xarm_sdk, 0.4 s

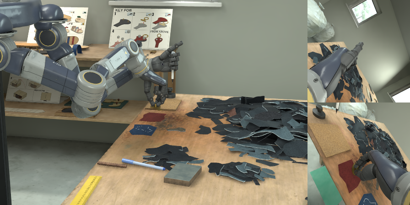R 495 188 56, 0 0 -100, 86 51 0, 2, tips 15 38 123, 25 54 125, 6 55 125, -10 42 56, -22 42 51. L 550 374 205, 58 -77 27, -79 -62 -7, 0, tips 67 -94 80, 23 -47 59, 5 -44 52, -12 -42 46, -29 -43 48. Base. Camera 851 -1585 532, -19 95 -25, 98 20 0
right.set_servo_cartesian([494.9, 188.0, 56.0, 179.9, 0.0, 120.6])
right.set_gripper_position(14)
right.move_thumb(15.5, 37.9, 123.4)
right.move_index(24.5, 53.7, 125.2)
right.move_middle(5.9, 55.1, 124.8)
right.move_ring(-10.0, 42.2, 56.1)
right.move_little(-21.9, 42.3, 50.8)
left.set_servo_cartesian([549.5, 374.1, 205.4, -13.9, -73.6, 141.5])
left.set_gripper_position(0)
left.move_thumb(66.7, -94.3, 79.9)
left.move_index(22.6, -47.1, 58.8)
left.move_middle(5.0, -44.0, 52.3)
left.move_ring(-12.3, -42.0, 46.4)
left.move_little(-29.1, -43.2, 47.9)
base.move(0.0, 0.0, 0.0)

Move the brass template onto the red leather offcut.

right.set_servo_cartesian([488.0, 202.1, 23.3, 179.9, 0.0, 120.0])
right.set_gripper_position(0)
right.move_thumb(17.1, 52.0, 118.5)
right.move_index(22.3, 46.1, 122.2)
right.move_middle(5.5, 47.2, 121.4)
right.move_ring(-10.1, 42.4, 55.9)
right.move_little(-21.6, 42.3, 50.7)
left.set_servo_cartesian([549.5, 373.9, 205.6, -14.0, -73.6, 141.6])
left.move_thumb(64.4, -95.2, 79.8)
left.move_index(22.7, -48.1, 56.7)
left.move_middle(5.0, -46.0, 51.6)
left.move_ring(-12.4, -44.0, 45.6)
left.move_little(-29.2, -44.3, 48.2)
base.move(-0.1, 0.2, 0.0)
